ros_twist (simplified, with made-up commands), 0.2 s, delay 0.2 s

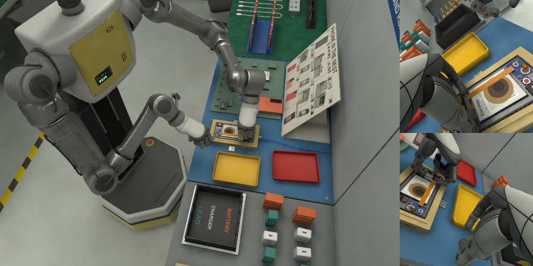R 441 42 875, 11 2 -99, 98 15 11, 9, tips 17 33 122, 18 69 123, 7 47 80, -11 43 71. L 548 185 831, 1 -3 -100, -35 94 -3, 17, tips 16 -27 122, 17 -75 124, 7 -47 80, -11 -43 71. Base. Camera 821 -462 1860, -34 45 -82, 84 53 -6

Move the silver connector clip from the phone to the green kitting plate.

right_twist: {linear: {x: 0.000, y: 0.000, z: 0.000}, angular: {x: 0.00, y: 0.00, z: 0.00}}
right_gripper: {position: 0.009}
right_thumb: {thumb_x: 0.000, thumb_y: 0.000, thumb_z: 0.000}
right_index: {index_x: 0.000, index_y: 0.000, index_z: 0.000}
right_middle: {middle_x: 0.000, middle_y: 0.000, middle_z: 0.000}
right_ring: {ring_x: 0.000, ring_y: 0.000, ring_z: 0.000}
left_twist: {linear: {x: 0.000, y: 0.000, z: 0.000}, angular: {x: 0.00, y: 0.00, z: 0.00}}
left_gripper: {position: 0.000}
left_thumb: {thumb_x: 0.005, thumb_y: -0.015, thumb_z: 0.000}
left_index: {index_x: 0.005, index_y: 0.020, index_z: 0.000}
left_middle: {middle_x: 0.000, middle_y: 0.000, middle_z: 0.000}
left_ring: {ring_x: 0.000, ring_y: 0.000, ring_z: 0.000}
cmd_vel: {linear: {x: 0.000, y: 0.000}, angular: {z: 0.00}}
